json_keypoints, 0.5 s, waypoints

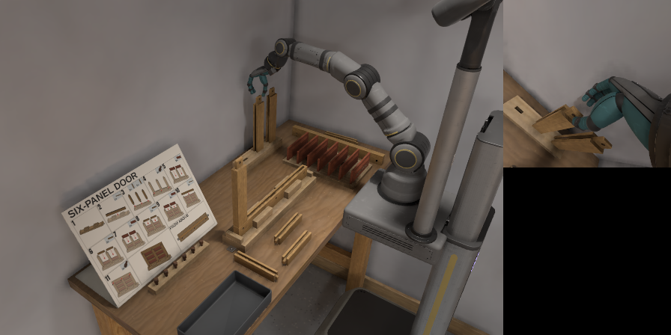R 658 -26 290, 0 0 -100, 100 5 0, 34, tips 13 16 104, 18 63 105, 3 62 105. Base. Camera -220 1212 979, 49 -67 -56, -81 -59 0
{"arm": {"points": [657.9, -25.7, 410.5, 631.1, -27.0, 290.5, 684.7, -24.1, 290.5], "thumb": [12.8, 16.1, 104.3], "index": [17.9, 62.7, 105.2], "middle": [3.0, 61.9, 104.9]}, "base": [0.0, 0.0, 0.000]}

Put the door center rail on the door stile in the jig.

{"arm": {"points": [655.6, -27.0, 352.6, 629.1, -28.4, 232.5, 682.6, -25.4, 232.6], "thumb": [13.0, 16.4, 104.3], "index": [17.9, 62.0, 105.3], "middle": [3.0, 61.5, 104.8]}, "base": [0.0, -0.2, 0.000]}
